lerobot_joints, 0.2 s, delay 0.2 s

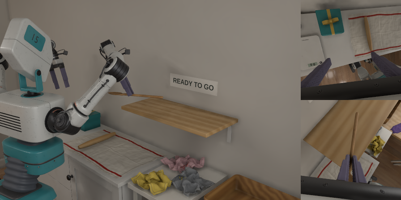R joints 150 35 -119 93 -67 110 119, 433 -296 414, 14 -41 -90, -97 -24 -4, 10. L joints 142 42 -127 76 -42 93 12, 485 260 369, 2 -27 -96, -26 -93 26, 128. Torso joints 300. Base. Camera -827 -1206 839, 81 51 -29, 53 -85 -1
{"right_j1.pos": 149.6, "right_j2.pos": 34.6, "right_j3.pos": -119.1, "right_j4.pos": 92.6, "right_j5.pos": -67.0, "right_j6.pos": 110.3, "right_j7.pos": 119.4, "right_grip.pos": 8, "left_j1.pos": 142.1, "left_j2.pos": 42.2, "left_j3.pos": -126.6, "left_j4.pos": 75.9, "left_j5.pos": -42.1, "left_j6.pos": 93.5, "left_j7.pos": 12.0, "left_grip.pos": 100, "t1.pos": 300.1, "forward.pos": 0.0, "left.pos": 0.0, "turn_left.pos": 0.0}

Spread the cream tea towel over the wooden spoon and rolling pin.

{"right_j1.pos": 146.4, "right_j2.pos": 26.4, "right_j3.pos": -112.7, "right_j4.pos": 94.8, "right_j5.pos": -64.3, "right_j6.pos": 104.1, "right_j7.pos": 117.0, "right_grip.pos": 0, "left_j1.pos": 142.1, "left_j2.pos": 42.2, "left_j3.pos": -126.6, "left_j4.pos": 75.9, "left_j5.pos": -42.0, "left_j6.pos": 93.5, "left_j7.pos": 12.0, "left_grip.pos": 100, "t1.pos": 300.1, "forward.pos": 0.0, "left.pos": 0.1, "turn_left.pos": 0.0}
